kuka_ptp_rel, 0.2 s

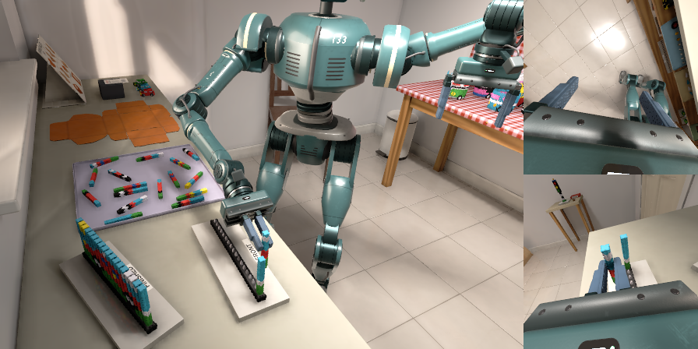R joints 54 23 -75 74 -143 12 22, 635 15 114, 67 66 -34, 70 -71 0, 13. L joints -1 116 14 112 119 -92 26, 348 391 361, 0 0 -100, 0 -100 0, 110. Torso joints 385. Base. Camera 1187 164 628, -82 -24 -51, -31 95 4

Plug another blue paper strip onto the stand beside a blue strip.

R: PTP_REL {A1 5.14, A2 -1.50, A3 -6.94, A4 -5.94, A5 6.42, A6 -4.80, A7 -0.56}
R: GRIP(8.4)
L: PTP_REL {A1 0.20, A2 -0.07, A3 -0.06, A4 0.10, A5 -0.02, A6 -0.08, A7 0.06}
